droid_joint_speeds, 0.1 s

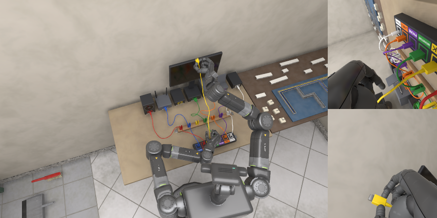R joints 110 24 -69 81 29 -69 142, 688 -81 555, 80 59 -11, 60 -80 2, 5, tips 18 32 107, 18 60 108, 7 45 63, -10 43 56, -22 42 51. L joints 80 7 -98 119 -1 -78 11, 430 -140 141, 93 5 -37, -6 100 -1, 14, tips 14 -26 124, 15 -68 125, 6 -44 67, -10 -42 60, -21 -39 55. Torso joints 249. Base. Camera -51 219 1461, 48 -7 -88, -20 -98 -4

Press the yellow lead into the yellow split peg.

[0.01, 0.00, 0.00, 0.00, 0.01, -0.01, -0.01, 1.00, 0.000, 0.000, 0.000, 0.000, 0.000, 0.000, 0.000, 0.000, 0.000, 0.000, 0.000, 0.000, 0.000, 0.000, 0.000, 0.53, 0.09, 0.42, -0.29, 0.95, 0.40, -0.44, 0.84, 0.000, 0.000, 0.000, 0.000, 0.000, 0.000, 0.000, 0.000, 0.024, 0.000, 0.000, 0.000, -0.004, -0.001, 0.025, -0.005, 0.000, 0.000, 0.00]
